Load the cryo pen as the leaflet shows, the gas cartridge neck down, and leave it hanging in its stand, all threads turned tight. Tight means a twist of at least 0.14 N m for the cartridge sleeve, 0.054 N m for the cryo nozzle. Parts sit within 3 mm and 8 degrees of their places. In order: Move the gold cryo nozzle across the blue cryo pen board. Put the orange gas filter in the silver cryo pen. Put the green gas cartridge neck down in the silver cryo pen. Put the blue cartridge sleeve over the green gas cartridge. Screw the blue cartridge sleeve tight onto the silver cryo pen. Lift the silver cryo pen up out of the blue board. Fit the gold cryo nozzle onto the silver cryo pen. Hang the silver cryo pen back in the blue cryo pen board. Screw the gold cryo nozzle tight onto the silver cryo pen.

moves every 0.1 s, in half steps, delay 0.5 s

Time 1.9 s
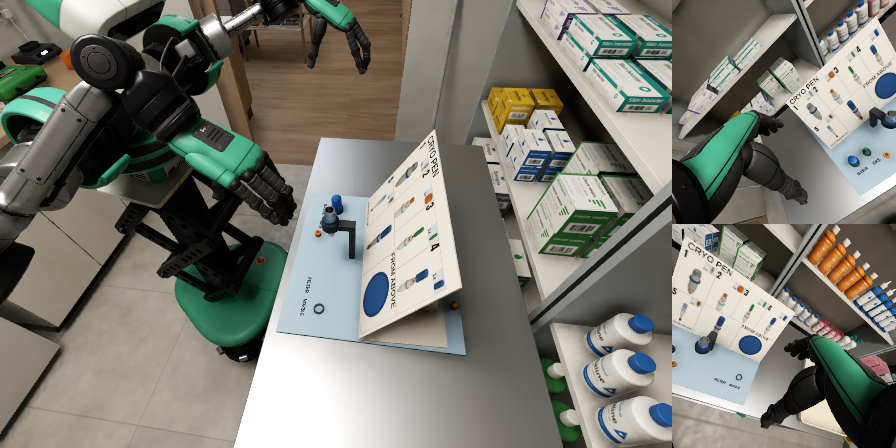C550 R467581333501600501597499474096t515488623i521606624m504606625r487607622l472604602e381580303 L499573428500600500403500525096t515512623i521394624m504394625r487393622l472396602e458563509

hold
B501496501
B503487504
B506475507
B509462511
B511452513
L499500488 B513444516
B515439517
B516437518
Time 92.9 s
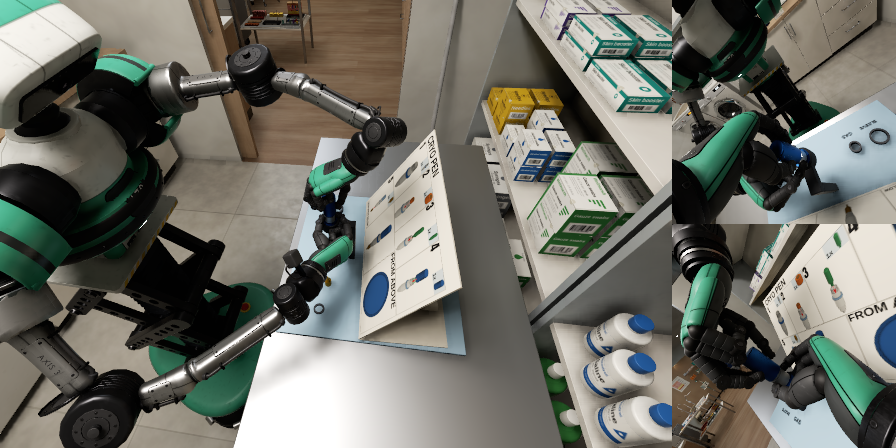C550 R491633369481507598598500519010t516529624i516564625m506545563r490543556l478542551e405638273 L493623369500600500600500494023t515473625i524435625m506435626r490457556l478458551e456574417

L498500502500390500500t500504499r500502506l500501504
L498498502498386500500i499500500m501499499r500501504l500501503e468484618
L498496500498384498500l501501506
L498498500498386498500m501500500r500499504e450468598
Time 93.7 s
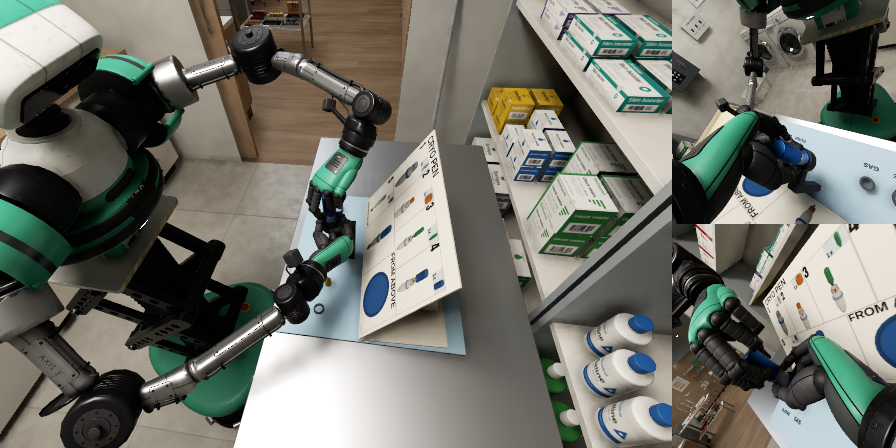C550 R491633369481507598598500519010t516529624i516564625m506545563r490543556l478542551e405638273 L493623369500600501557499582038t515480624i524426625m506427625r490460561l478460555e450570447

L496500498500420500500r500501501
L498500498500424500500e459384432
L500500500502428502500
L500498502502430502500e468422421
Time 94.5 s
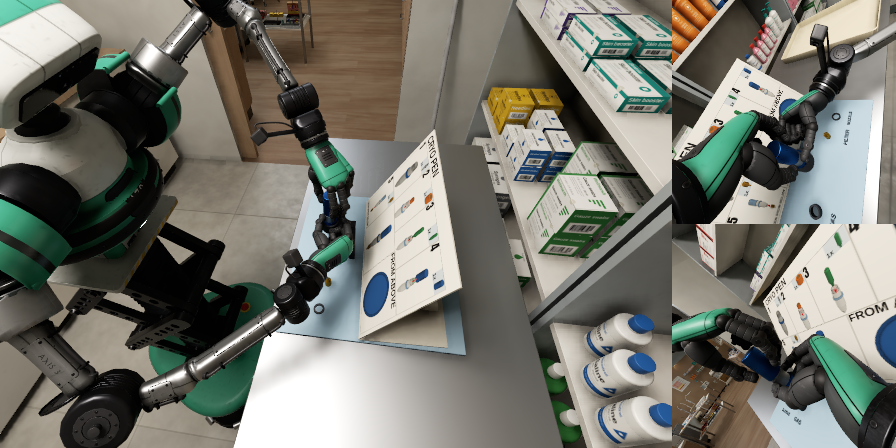C550 R491633369481507598598500519010t516530624i515564625m506545563r490543556l478542551e405638273 L493623369500600500430500571037t515480624i523427625m507427625r490460566l479461559e431537447

Rt501519494 L502498498502392500500e558548460
L502500498500386500500e556548442
L500500500500384500500
L498502498500384502500e547552427
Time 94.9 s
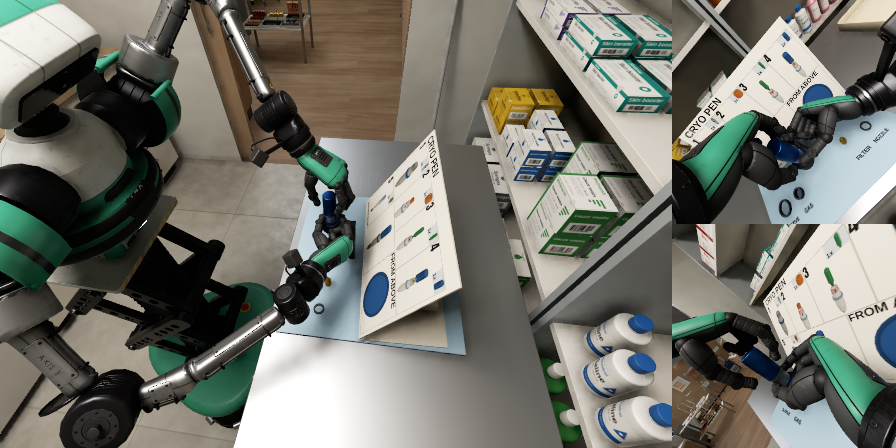C550 R491633369481507598598500519010t516530624i515564625m506545563r490543556l478542551e405638273 L493623369500600500403500524037t515480624i523427625m507427625r490460566l479461559e431533438

L498502496500386502500e548566437
L498504500500386502500
L498502500502392502500
L498500500500410502500e511530449
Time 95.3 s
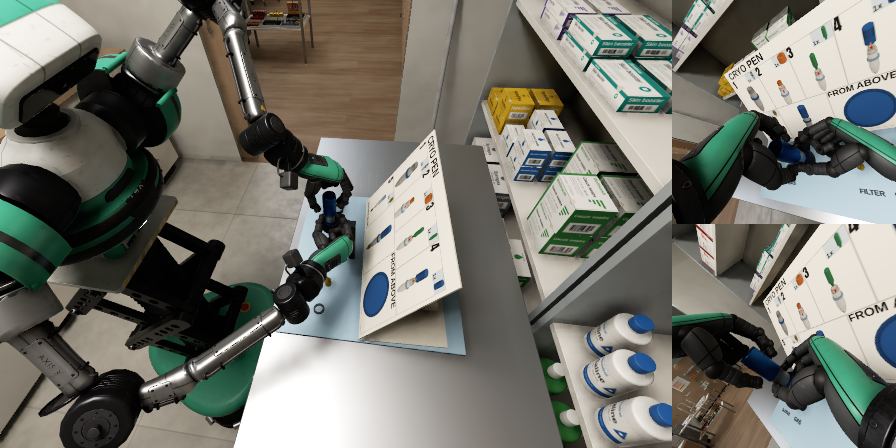C550 R491633369481507598598500519010t516530624i515564625m506545563r490543556l478542551e405638273 L493623369501600499414501449037t515480624i523427625m507427625r490460566l479461559e441541426

L500500500500434502500
L500500500500460500500
L500502500500480500500
hold
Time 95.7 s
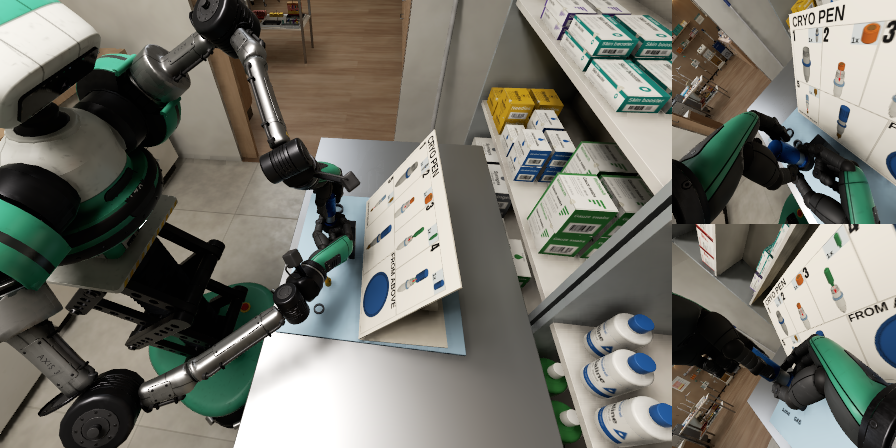C550 R491633369481507598598500519010t515529624i515564625m506545563r490543556l478542551e405638273 L493623369501600500480500402037t515480624i523427625m507427625r490460566l479461559e449553414

hold
hold
hold
hold
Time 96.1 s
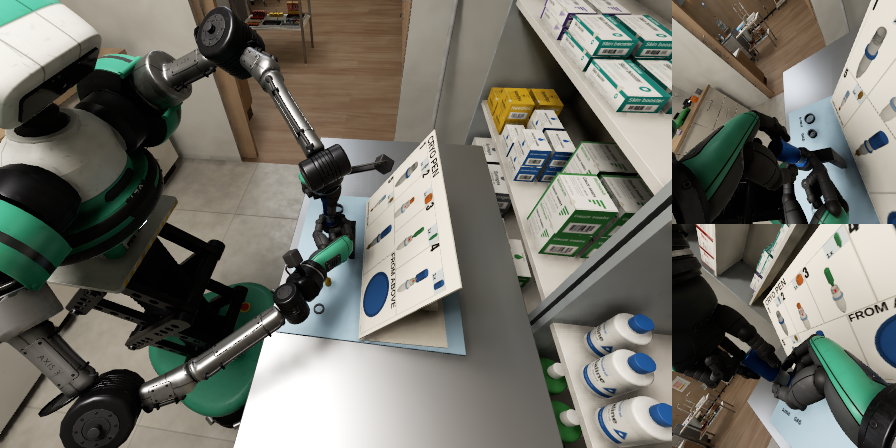C550 R491633369481507598598500519010t515529624i515564625m506545563r490543556l478542551e405638273 L493624369500600500522500402037t515480624i523427625m507427625r490460566l479461559e450556409

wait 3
L500496500500502500500t500497500i500502500m500504500
L500496500500504500500t500496500i500504500m500505500
Lt500496500m500505500
Lt500496500i500504500m500506500
Lt500497500i500504500m500505500
Lt500497500m500501499
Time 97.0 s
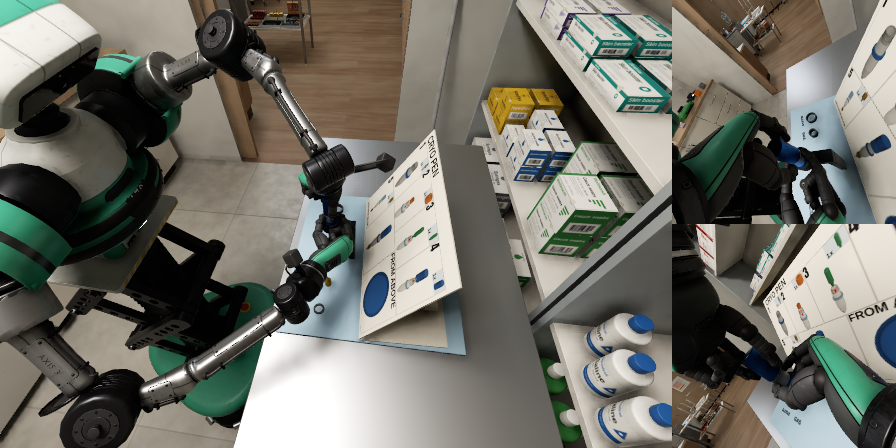C550 R491633369481507598598500519010t515530624i515564625m506545563r490543556l478542551e405638273 L493624369500600500523500403037t515480624i523427625m507427625r490460566l479461559e450556409

Lt500496500i500504500m500500499
Lt500501500i500504500
Lt500497499i500501499m500504499
L498498500500504500500t501489497i499504498m499508497r500500498l500499498
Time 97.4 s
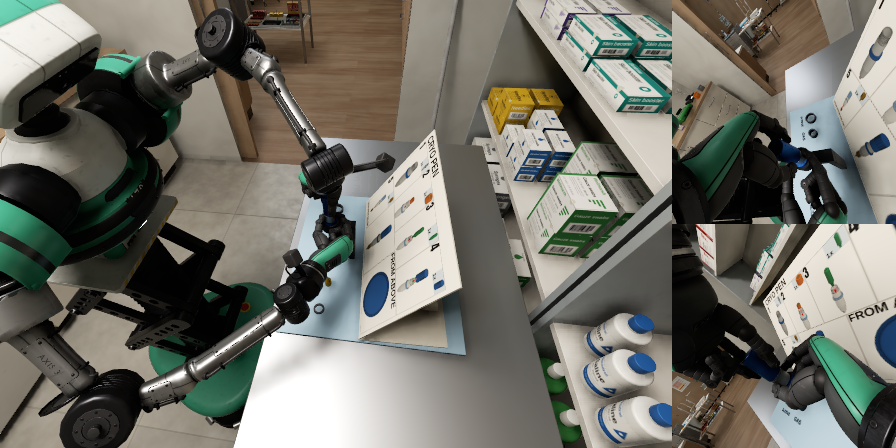C550 R491633369481507598598500519010t515530624i515564625m506545563r490543556l478542551e405638273 L493623369500600500522500402027t515475624i523432625m507433626r490460566l479461559e450556409

L498500500500522500500t501486496i499505498m499508497r500500497l501500497
L500498500500544500500t501487497m499507498
L500498500500574500500i500506499r500500497l501500497e487466532
L498500500498598500500r500500497
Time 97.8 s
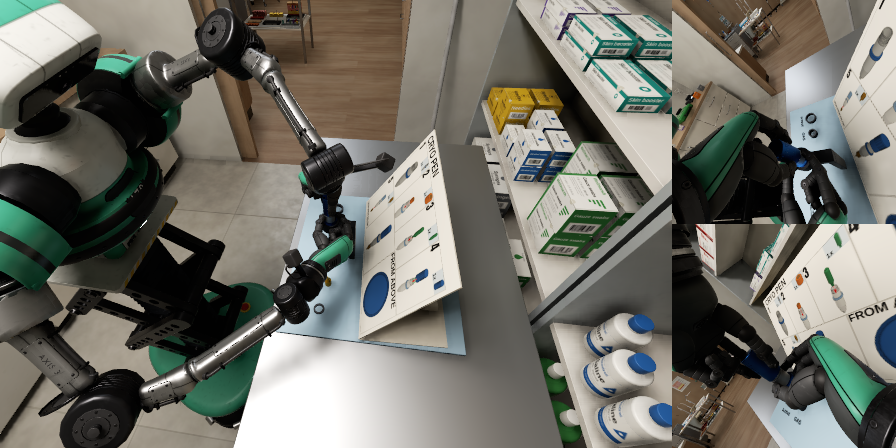C550 R491633369481507598598500519010t515530624i515564625m506545563r490543556l478542551e405638273 L493623369500600500522500402025t515474624i524435625m507433625r490460566l479461559e450556409

Rt500520494 L498500500498610502500t500487496i499507498m500507497l500500498e490476575
L498500500500614500500t500484496i499508498m500508497r500500497l500500498
L500500500500614500500t500482495m500509497l500500498
L498500500498614500500i499508498r500499497l500499498
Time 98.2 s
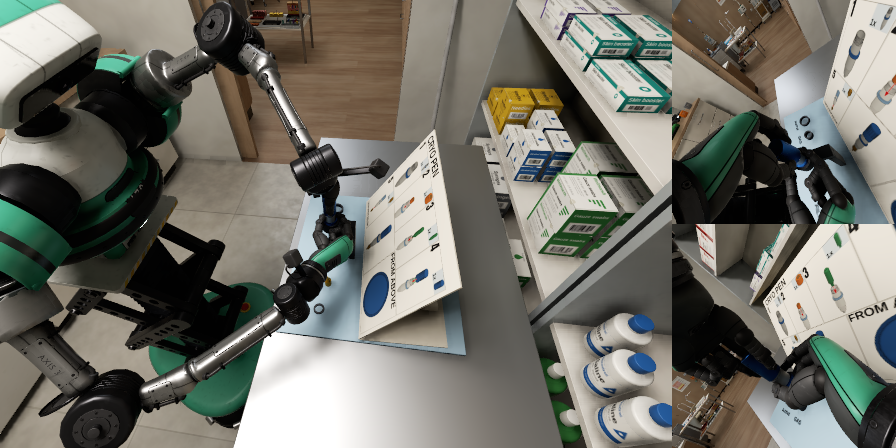C550 R491633369481507598598500519010t515529624i515564625m506545563r490543556l478542551e405638273 L493623369500600500491500400022t516472624i523434625m506435625r490460563l479461556e448552413

L498500500498612500500e477508605
L498500500498612500500t501483495r500499498l500499499
L498500498500614500500e472528597
L498500498498612500500
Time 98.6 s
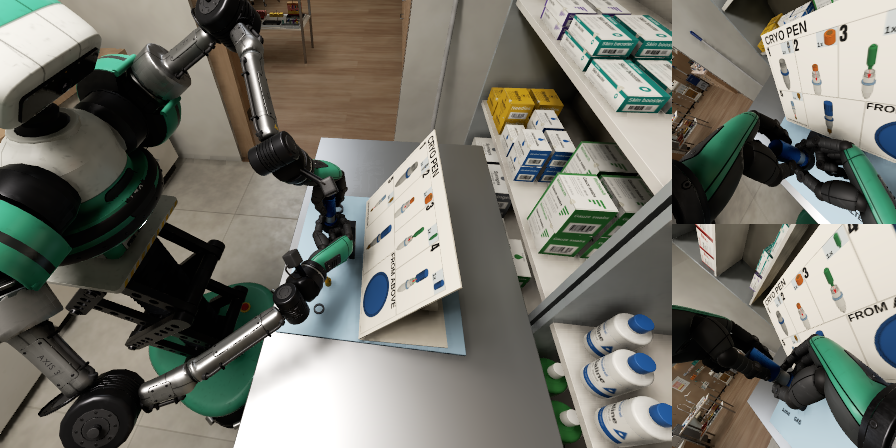C550 R491633369481507598598500519010t515529624i515564625m506545563r490543556l478542551e405638273 L493623369500600500421500439021t515472624i524435625m506435625r490460559l479461553e446548430

L498500500498602500500r499499499l500499499
L500500500498590500500
L500498498498584500500
L502498498498584500500r500498499e510558519
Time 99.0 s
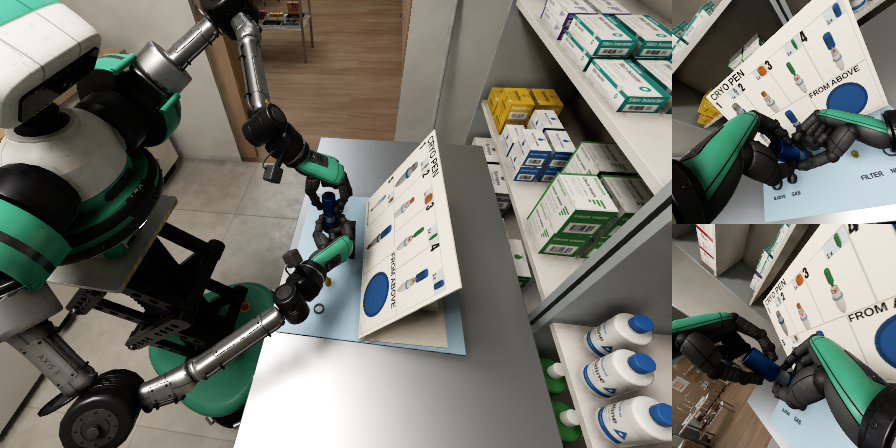C550 R491633369481507598598500519010t515529624i515564625m506545563r490543556l478542551e405638273 L493623369500600501401500516021t515471624i524435625m506435625r490459557l479460552e441552451

L502498498498586500500e523580510
L502498500500592500500e529584491
L502500502500600498500
L500498500500608498500
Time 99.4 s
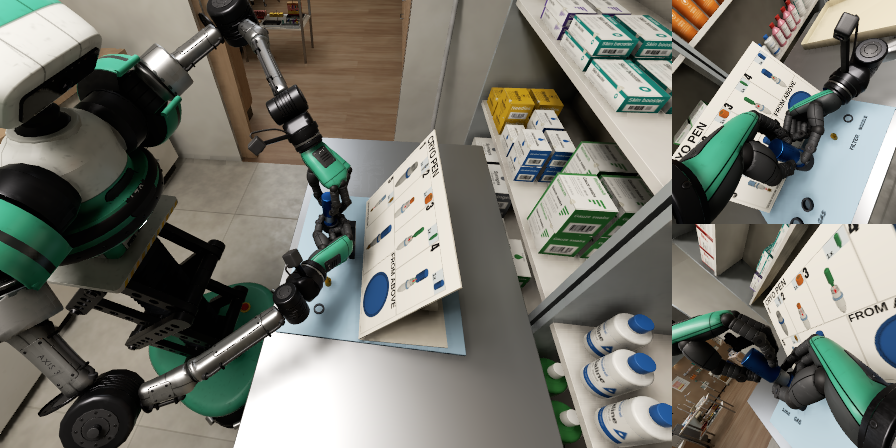C550 R491633369481507598598500519010t515529624i515563625m506545563r490543556l478542551e405638273 L493623369500600500434500575021t515471624i524435625m506435625r490458556l478459551e439562462

L500500498500612500500
L500498496500614500500e548516402
L500498498500616500500
L500498498502616500500e534492382
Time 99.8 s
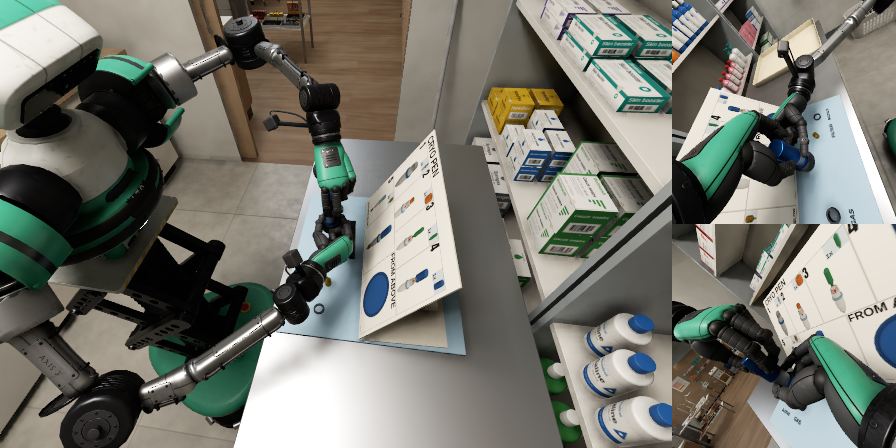C550 R491633369481507598598500519010t515529624i515563625m506545563r490543556l478542551e405638273 L493624369500600501494499600021t515472624i524435625m506435625r490457556l478459551e444577460

L500500498502616500500
L500498498502604500500e513488392
L498498498504584500500e503474415
L498498500504560498500t499483494i498509497m501508497e498460442
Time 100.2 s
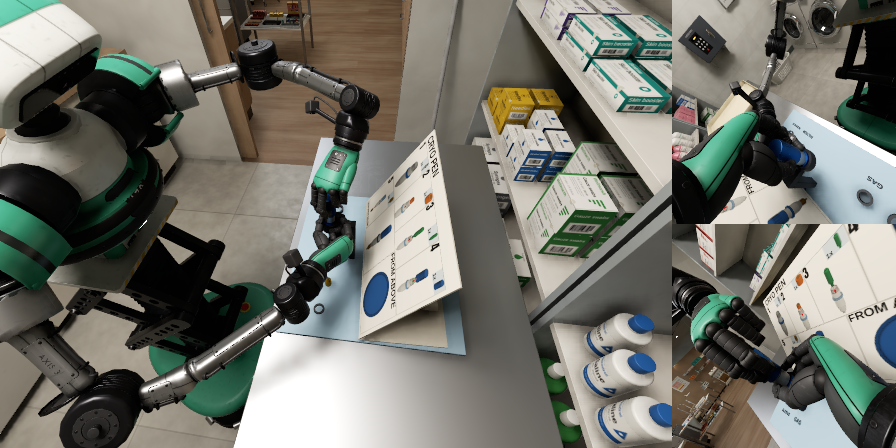C550 R491633369481507598598500519010t515529624i515563625m506545563r490543556l478542551e405638273 L493624369500600499568500573021t516472624i524435625m506436625r490457556l478459551e453582442

L500498500504536498500e494466464
L500498502504518498500
hold
hold
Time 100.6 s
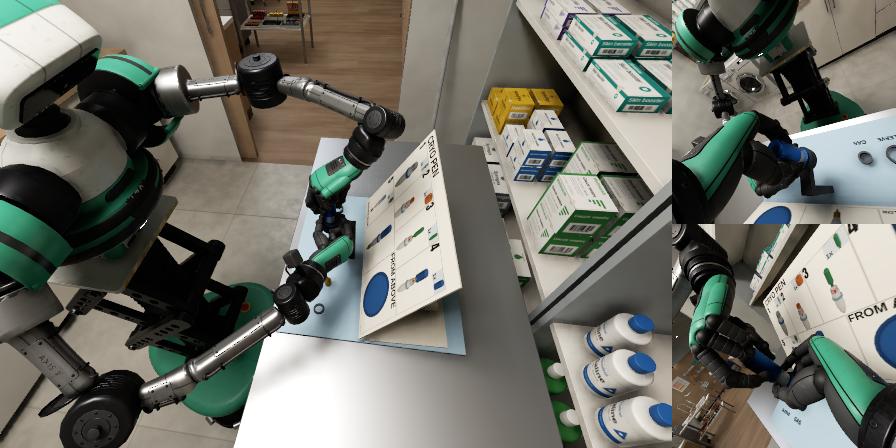C550 R491633369481507598598500519010t515529624i515563625m506545563r490543556l478542551e405638273 L493624369499600498600501509021t516472624i524435625m506436625r490457556l478459551e457579421

L500498500502500500500
L500498500
hold
hold
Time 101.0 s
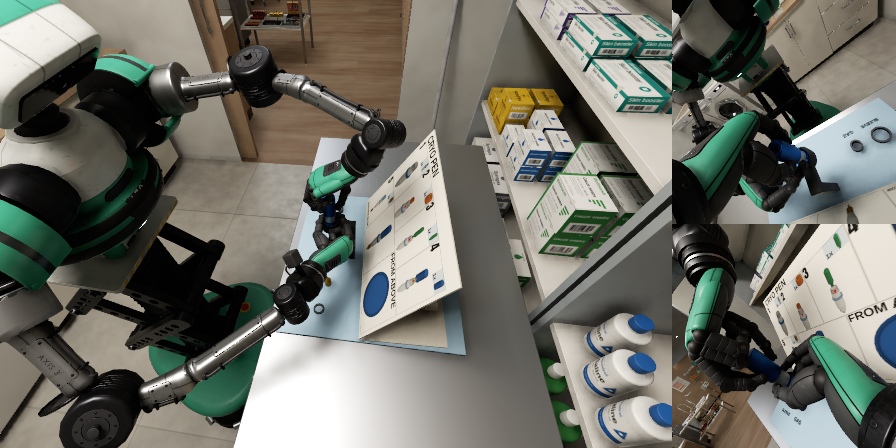C550 R491633369481507598598500519010t515529624i515563625m506545563r490543556l478542551e405638273 L493624369500600499600500492021t515472624i523435625m507436625r490457556l478459551e456575417

hold
hold
L500496500
hold
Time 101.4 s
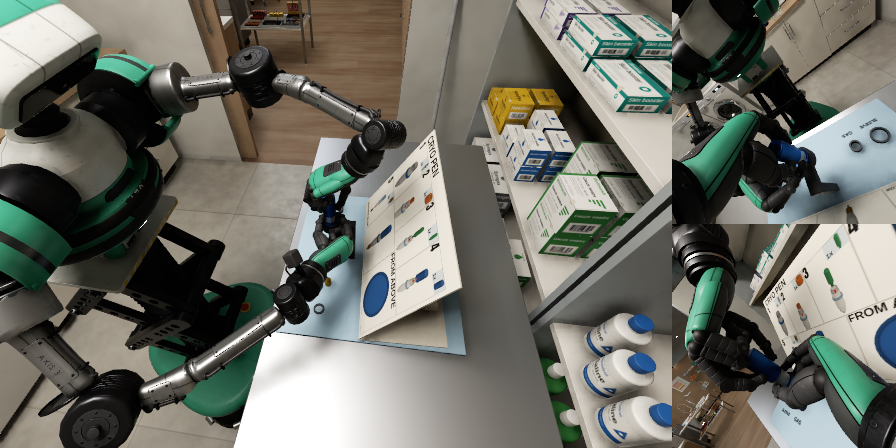C550 R491633369481507598598500519010t515529624i515563625m506545563r490543556l478542551e405638273 L493624369500600500600500492021t515472624i523435625m507436625r490457556l478459551e456575417

hold
L500496500500498500500t499487496i499506498m500506497
L500496500500496500500t500496499i500502499m500502499
Lt500501500i500499500m500499500
L500498500500496500500t500501500i500499500m500499500
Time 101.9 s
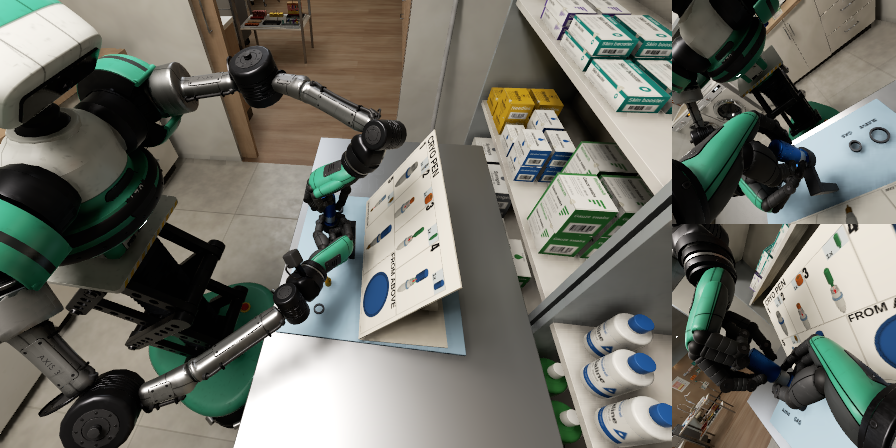C550 R491633369481507598598500519010t515529624i515563625m506545563r490543556l478542551e405638273 L493624369500600500600500492022t515472624i523435625m507435625r490457556l478459551e456575417

L500498500500478500500t500502500i500498500m500498500e498494516
L500498500500456500500t500502500i500498500m500498500
L500500502500426500500t500505500i500495500m500494500r500501501l500501501
L498502502500402500500i500495500m500494500r500501502l501502503e490494598
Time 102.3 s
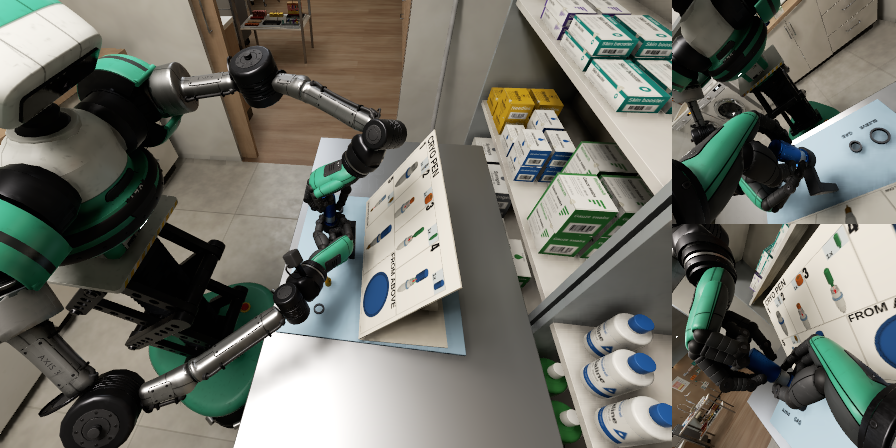C550 R491633369481507598598500519010t515529624i515563625m506545563r490543556l478542551e405638273 L493624369500600500600500494023t515473624i524435625m507435625r490457556l478459551e456575417

L498500502500388500500r500502506l501502505
L498498502500386500500r500501504e468482616
L498498500498386500500r500502506
Re500502500 L498498500498386498500r500501505l500500502e450468598
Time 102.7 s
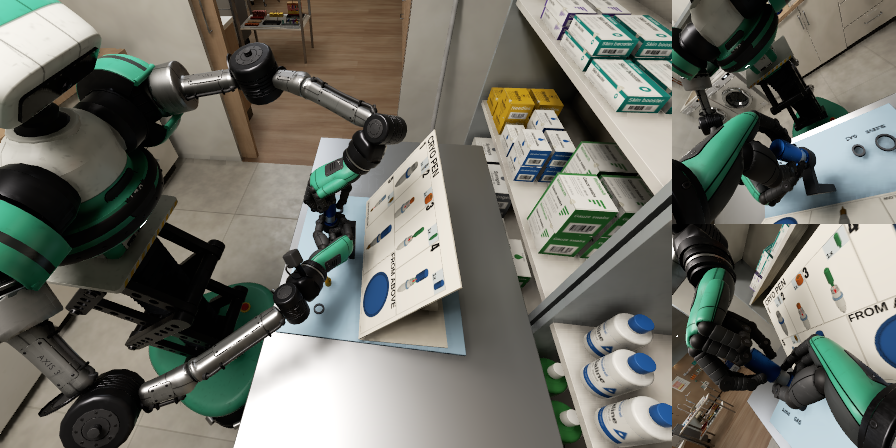C550 R491633369481507598598500519010t515529624i515564625m506545563r490543556l478542551e405638273 L493623369500600500599500516028t515475624i524432625m507432626r490457556l478459551e456574424

L498498500498386498500
L498498500498388500500l500500502e448444558
L498498500498400500500t500500501r500500501
L498500500500412498500l500500502
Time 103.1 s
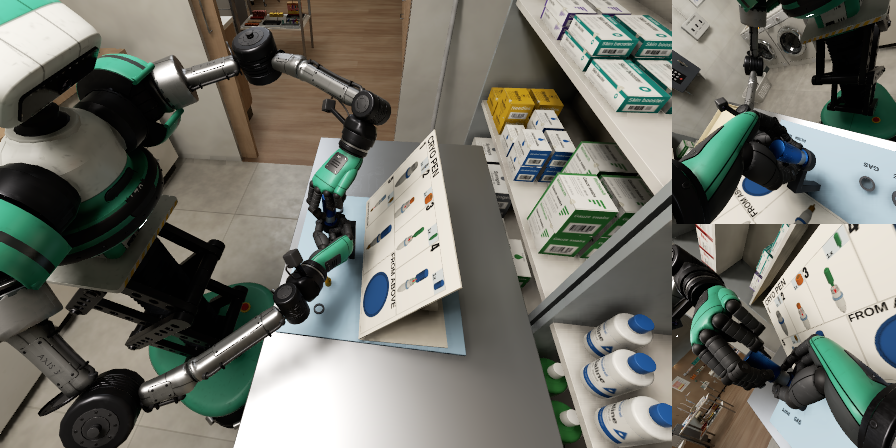C550 R491633369481507598598500519010t515529624i515564625m506545563r490543556l478542551e405638273 L493624369500600501558499582037t515479624i524427625m507427626r490459561l479461556e450571447

L498500498500418500500e463406474
L498500498500420500500
L498500502502422500500l501500501e464400429
L498500502502422500500e477434438
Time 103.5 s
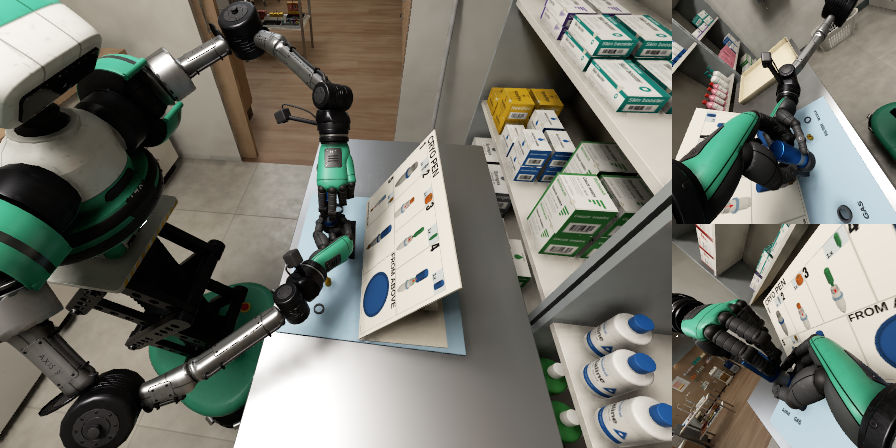C550 R491633369481507598598500519010t515529624i515564625m506545563r490543556l478542551e405639273 L493623369499600500480500598037t515479624i524427625m507427626r490460565l478461558e440560459

L500500502500416500500e499474456
L502500500500410500500e523504467
L504500498500402500500e543528465
L504498498502394500500e549532447
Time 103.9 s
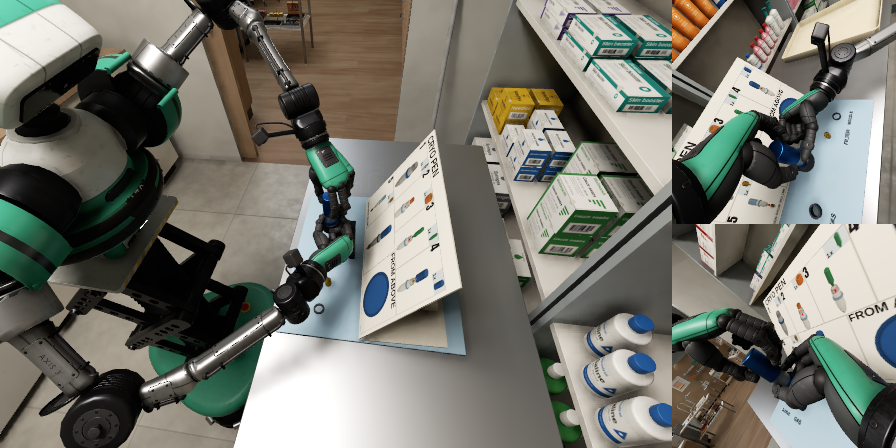C550 R491633369481507598598500519010t515529624i515564625m506545563r490543556l478542551e405639273 L493624369500600500429500570037t515479625i524427625m507427626r490460566l478461559e433540450

L502500500502388500500
L500500500502384500500
L498500498502384500500
L498500496500386502500e543554427
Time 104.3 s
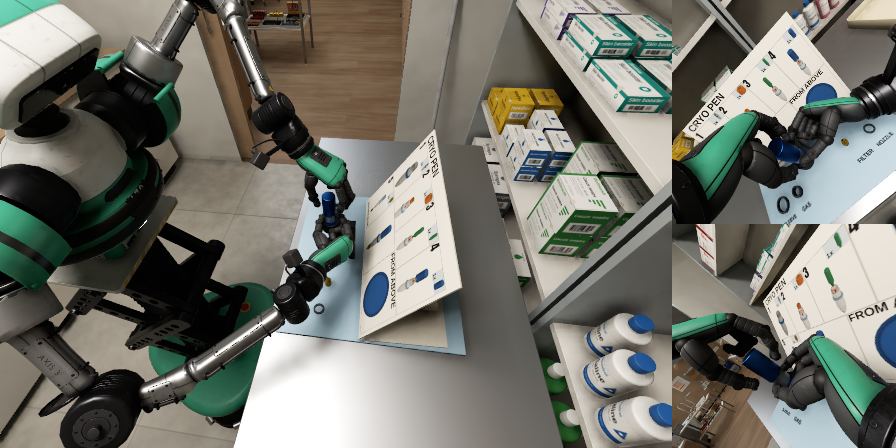C550 R491633369481507598598500519010t515529624i515564625m506545563r490543556l478542551e405638273 L493623369500600500401500516037t515479625i524427625m507427626r490460566l479461560e436539442

L498500498500386502500
L498504502500386504500
L498502500500400502500
L498500498500420502500e510528457
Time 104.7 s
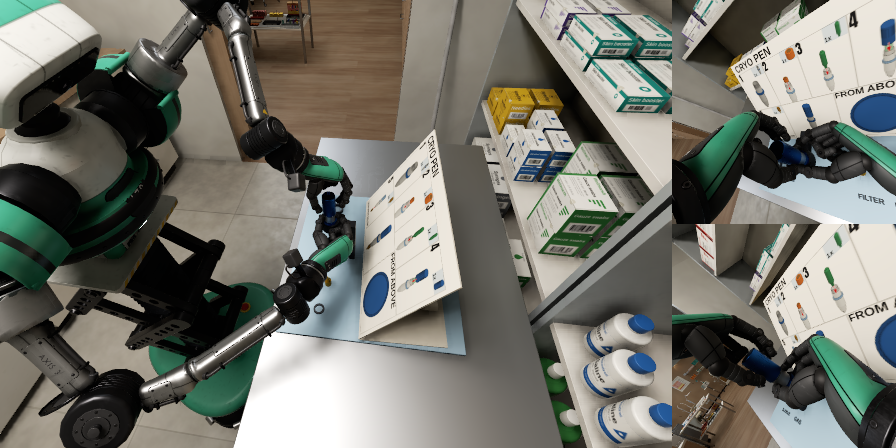C550 R491633369481507598598500519010t515529624i515564625m506545563r490543556l478542551e405638273 L493623370501600500420501440037t515479625i524427625m507427626r490460566l479461560e443543425

L500500498500448500500
L500500500500472500500
Rt501521493 L500500500500488500500
hold
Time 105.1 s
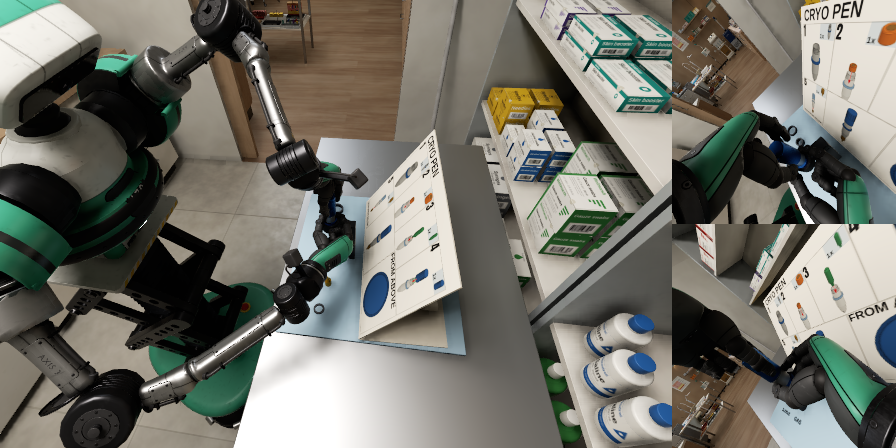C550 R491633369481507598598500519010t515529624i515563625m506545563r490543556l478542551e405638273 L493623369500600500489500401037t515479625i524427625m507427626r490460566l479461560e449554413

L498500500
hold
hold
L500500500500502500500t500498500m500502500
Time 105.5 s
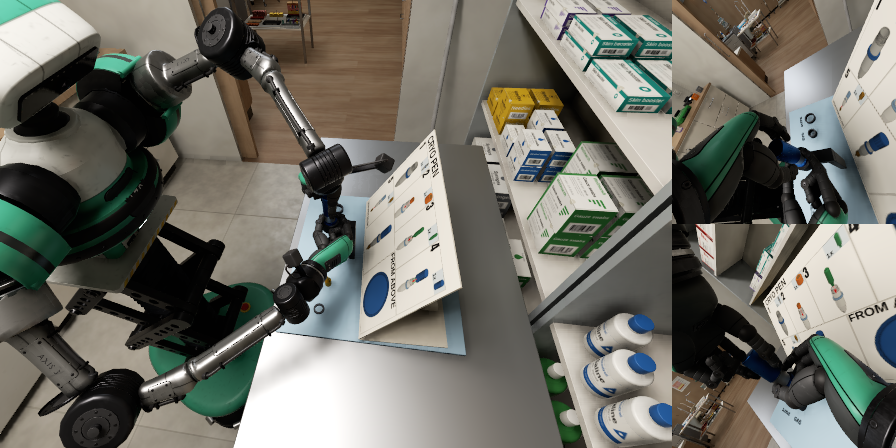C550 R491633369481507598598500519010t515529624i515564625m506545563r490543556l478542551e405638273 L493623369500600500523500403037t515479625i524427625m507427626r490460566l479461560e450556409

L500502500500504500500t500494500i500504501m500506500
hold
Lt500494499i500504500m500506499
Lt500495500i500507500m500506500
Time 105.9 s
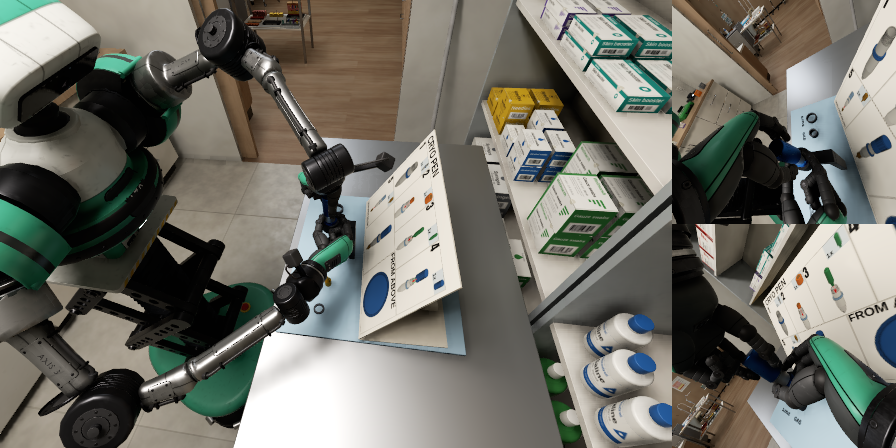C550 R491633369481507598598500519010t515529624i515564625m506545563r490543556l478542551e405638273 L493623369500600500523500403037t515479625i524427625m507427626r490460566l479461560e450556409

Lt500499500i500507500m500505500
Lm499500500
Lt500494499i499502499m499503499
Lt501486496i499504498m499506497r500500498l500500498
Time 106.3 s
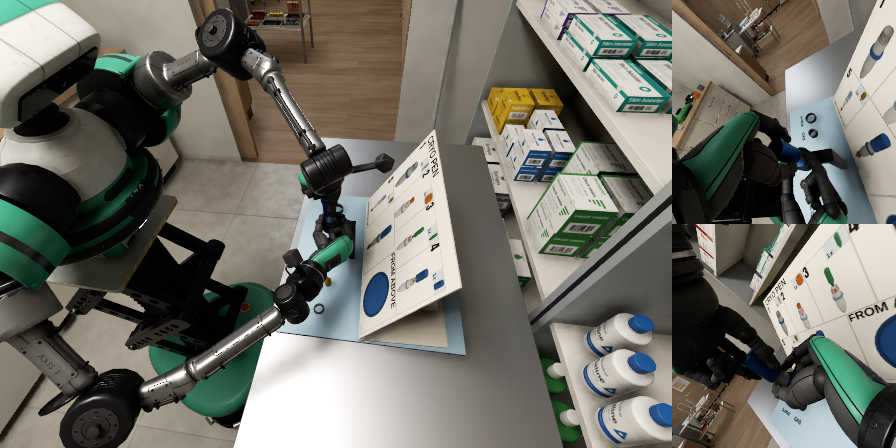C550 R491633369481507598598500519010t515529624i515564625m506545563r490543556l478542551e405638273 L493624369500600500522500402027t515474625i524431626m507433625r490460566l479461560e450556409

L500500500500504500500t501483495i499506497m500508497r500500497
L500500500500522500500l501500497
L500500500500544500500i499508498r500500497l501499497
L500500500500574500500m500508497r500500497e487468534
L500500502498598502500t501485496l500500498
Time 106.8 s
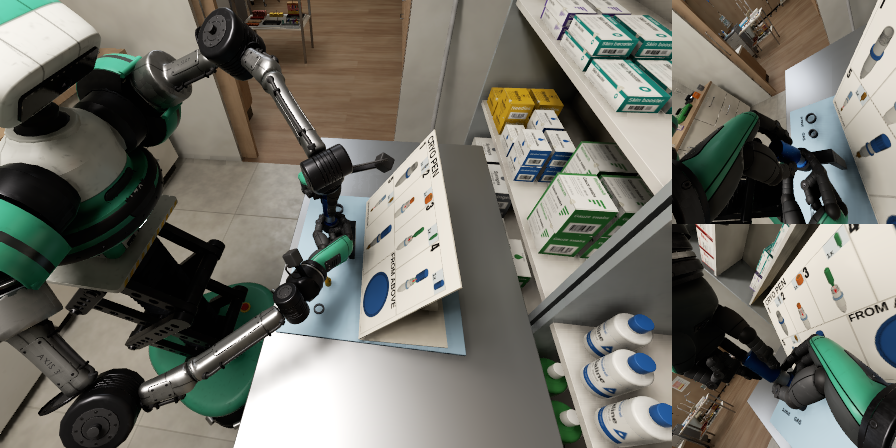C550 R491633369481507598598500519010t515529624i515564625m506545563r490543556l478542551e405638273 L493624369500600500522500402024t515473625i524435626m506434626r490460566l479461560e450556409

L500500502500610502500t501484495m500509497r500500497l500500498e490476575
L500500500500612500500t501481495i498509498l500500498
L498500500498614500500t501479493i498509497m500510496r500499497l500499498
L498500500498614500500l500499498
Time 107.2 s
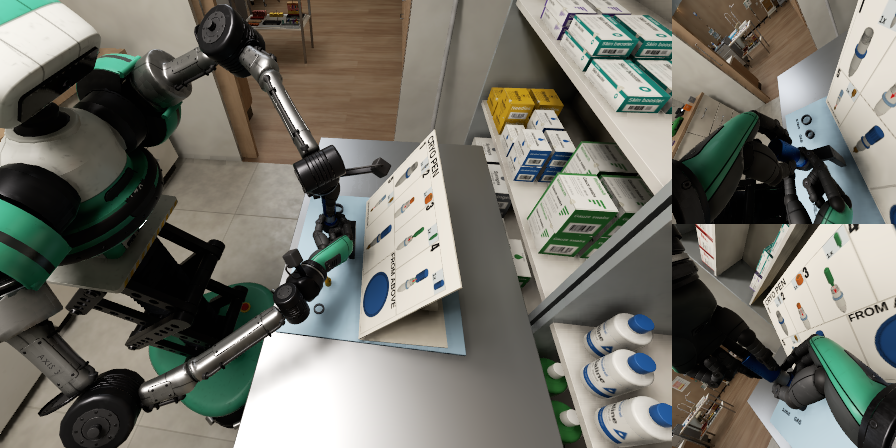C550 R491633369481507598598500519010t515529624i515564625m506545563r490543556l478542551e405638273 L493624369500600500499500400021t515471624i524435625m506435625r490460562l479460556e449553413

L498500500498614500500i499510497r500499498l500499498e475506603
L498500498498612500500t500479493
L498500498498612500500
L498500498498612500500r499499499l500499499e475540587
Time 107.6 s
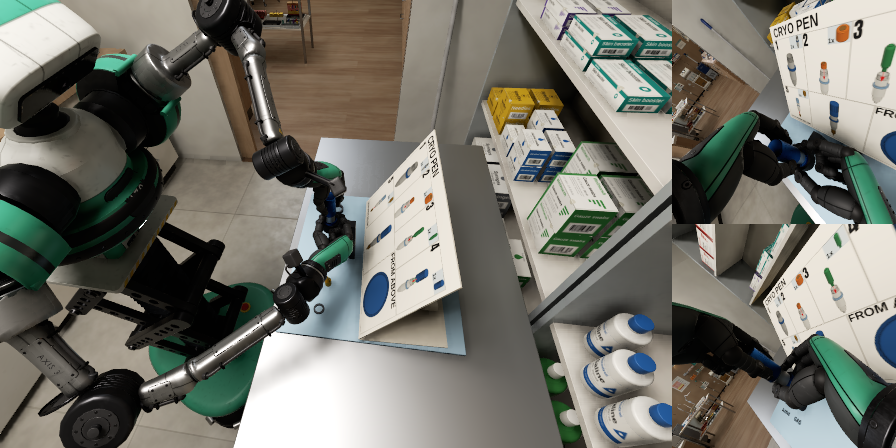C550 R491633369481507598598500519010t515529624i515564625m506545563r490543556l478542551e405638273 L493624369500600500428500431021t516472624i524435625m506436625r490460559l479460554e446549430

L500500500498602500500
L500500500498590500500
L500500498498586500500t501480494r500498499
L500498498498584500500e510564521
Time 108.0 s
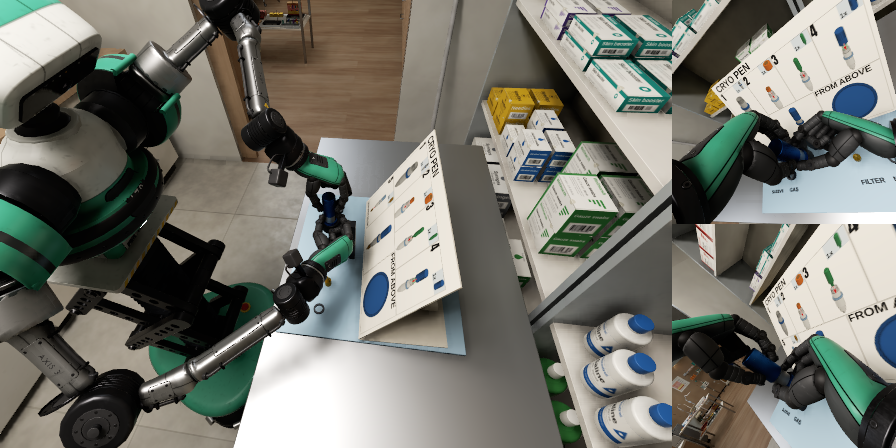C550 R491633369481507598598500519010t515529624i515564625m506545563r490543556l478542551e405638273 L493624369500600500400500506021t516471624i524435625m506435625r490459557l478459552e441553451

Re502500500 L502498498500584498500e521580508
L502500500500590498500e529586491
L502500500500600500500
L500498500500610500500
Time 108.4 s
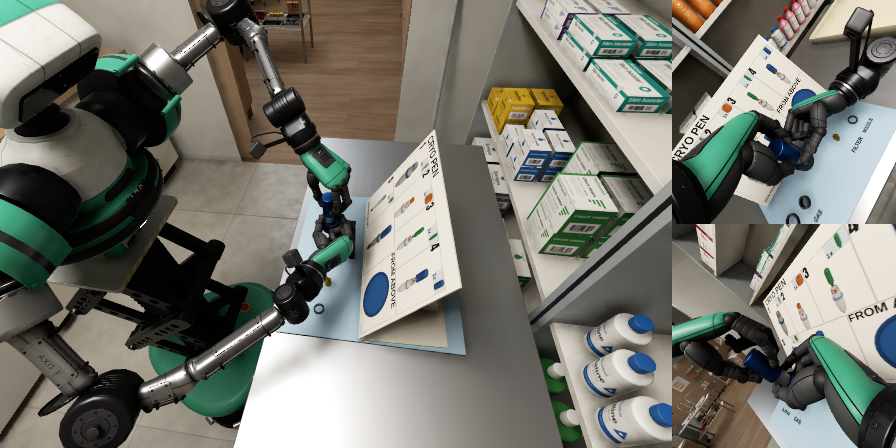C550 R491633369481507598598500519010t515529624i515563625m506545563r490543556l478542551e405638273 L493624369500600500428500570021t515471624i524435625m506435625r490458556l478458551e439562462

L500498498500614500500
L500498498500614500500e546514405
L500498498500616500500
L500498498502616500500e534490382
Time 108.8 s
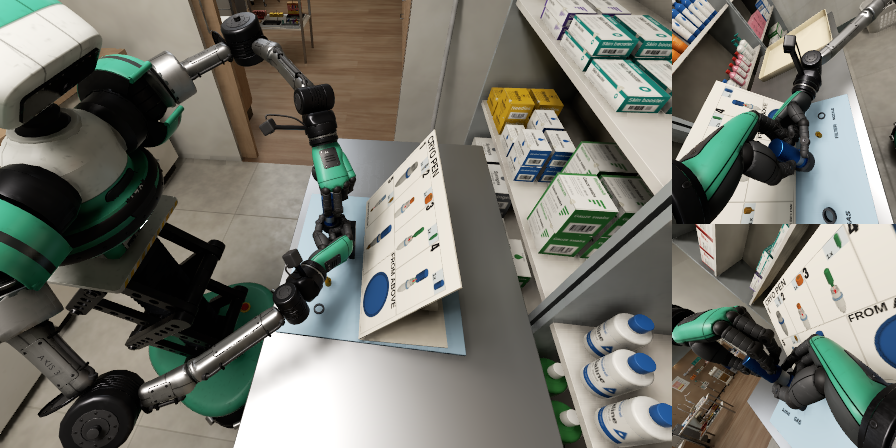C550 R491633369481507598598500519010t515529624i515564625m506545563r490543556l478542551e405638273 L493624369500600501484500599021t515472624i524436625m506435625r490457556l478458551e444577460

L500500498502616500500
L500498498502604500500e513486392
L498498498504584500500e503474415
L498498498504560498500e498464442
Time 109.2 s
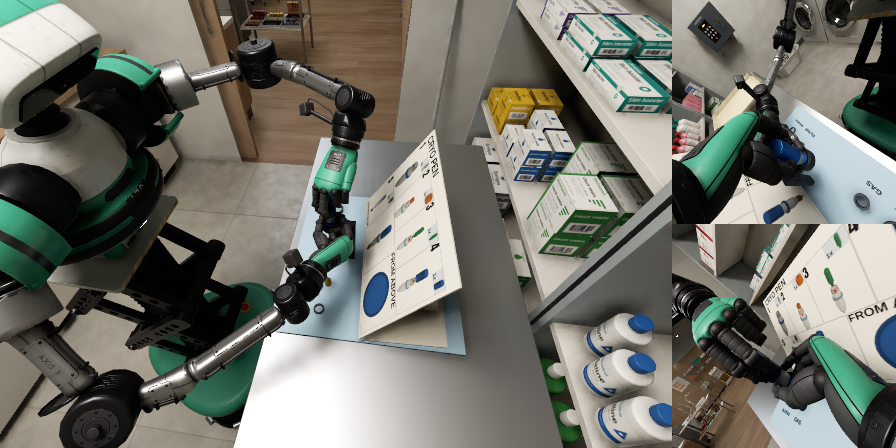C550 R491633369481507598598500519010t515529624i515564625m506545563r490543556l478542551e405638273 L493624370500600500560500580021t515472624i524436625m507436625r490457556l478458551e453582442

L500498500504536498500e496470464
L500498502504516500500
L500498502504506500500
L500498500
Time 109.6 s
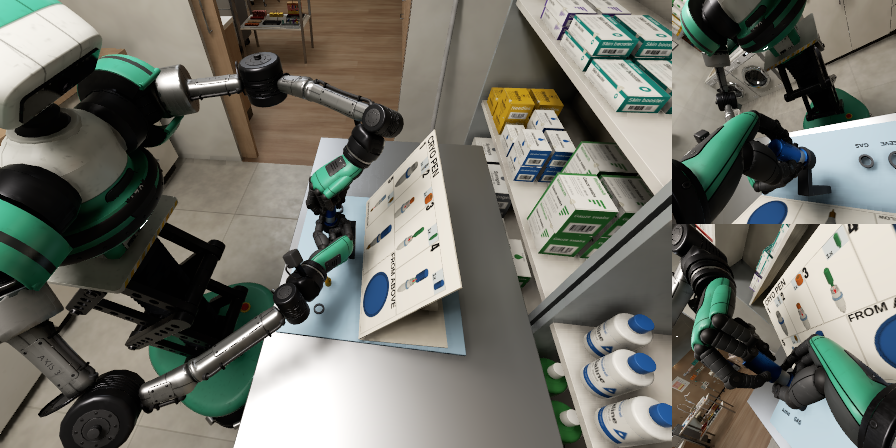C550 R491633369481507598598500519010t515529624i515564625m506545563r490543556l478542551e405638273 L493624369499600498599501515021t516472624i524436625m507436625r490457556l478458551e457579422

hold
hold
hold
R500500502500496500500t501511497i502490497 L500498500502498498500t499489498i499505499m500505499
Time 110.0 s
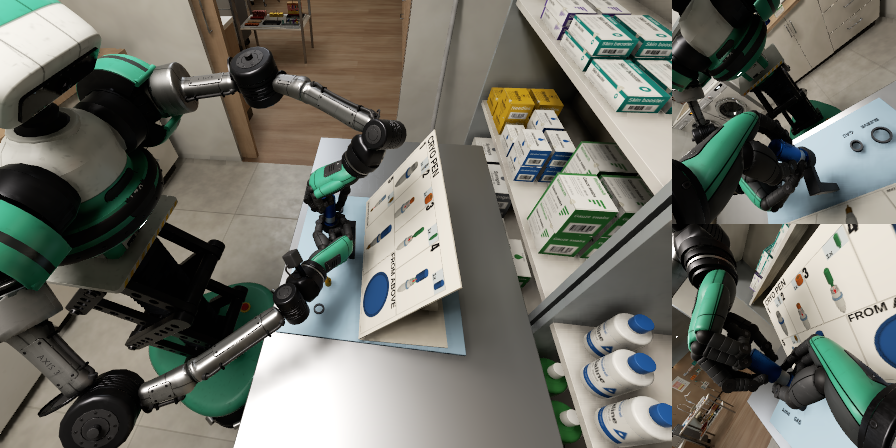C550 R491633369481507598598500519010t515529624i515564625m506545563r490543556l478542551e405638273 L493624369499600499600501493021t516472624i524436625m507436625r490457556l478458551e456575417

Rt500501500i500500501 L500498500502496498500t500499500i500501500m500501500
R500500502500496500500t500499500i500501500 Lt500501500i500499500m500499500
Rt500498500i500501500 L500498500502496500500t500501500i500498500m500498500
Rt500498500i500501499 L500500500502478500500t500502499i500498499m500498499
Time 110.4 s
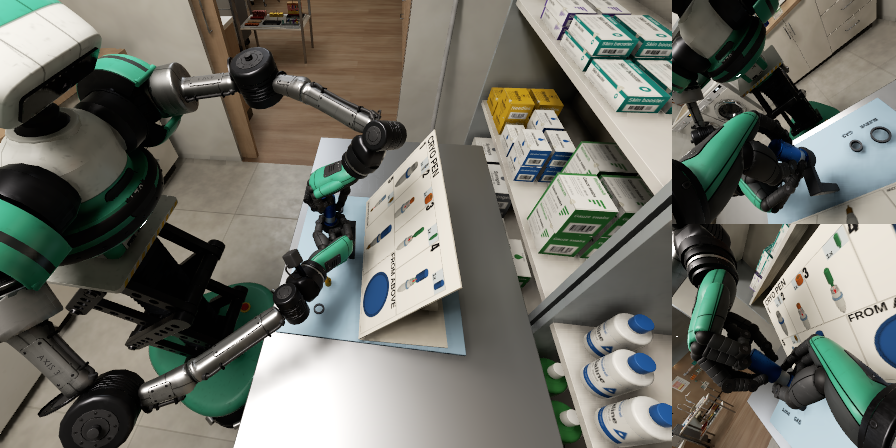C550 R491633369481507598598500519010t515529624i515564625m506545563r490543556l478542551e405638273 L493624369499600499600501492021t516472624i524436625m507436625r490457556l478458551e456575417

Rt500498500i500502500 L500500502502456500500t500502500i500497500m500497500e499492532
Rt500495500i500506500m500498503r500499504l500499501 L500500502500426500500t499506500i499493500m500494500r500502504l500501503
Rt500496500i500505500m500499506l501498505 L500498502500400500500t499505500r500501503
Ri500503500r500498507l500499504 L498498502500388500500i499496500r500502507l501502506e480492615
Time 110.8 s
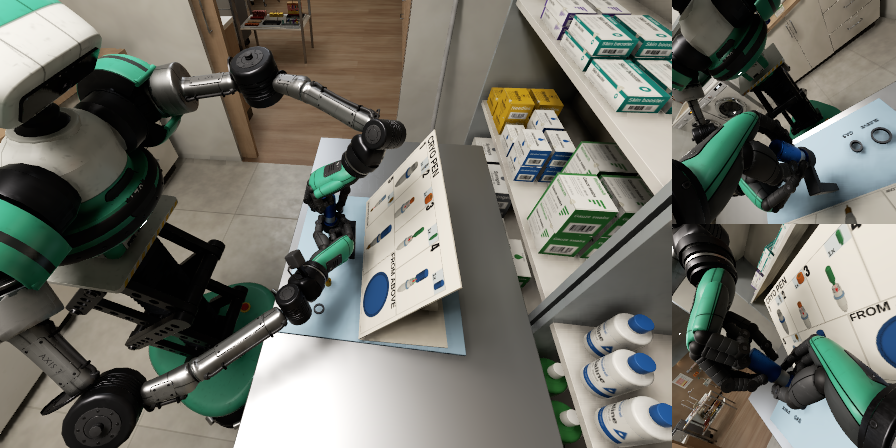C550 R491633369478507597598500522013t515527625i515566626m506545563r490543556l478542551e405638274 L493624369500600499600500495025t516474625i525434626m507434626r490457556l478458551e456575417

Rm500500506l500499503 L498498502500386500500t499501500r500501504l500501503
Rm500500506r500500503l500500502 L498498502500386500500r500500504l500500503e457476611
Rm500500502r500500502 L498498500498386500500r500500502l500500502
Rm500500502r500500502l500500502 L498498500498388498500r500500502e448462582
